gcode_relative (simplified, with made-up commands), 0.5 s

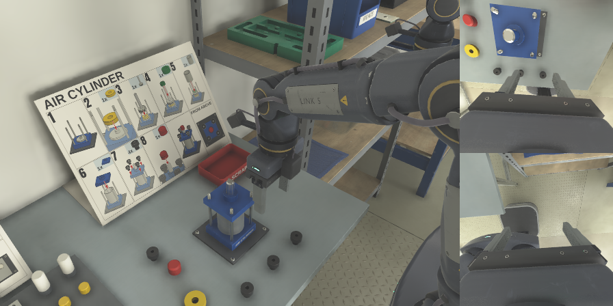R 329 -235 206, 0 0 -100, 0 -100 0, 110. L 429 152 131, 0 0 -100, 0 -100 0, 69. Base. Camera 141 588 650, 53 -58 -62, -74 -67 -1

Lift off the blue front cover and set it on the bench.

T2 G91 G1 X59.7 Y35.0 Z38.6 A0.0 B0.0 C0.0 S91.8
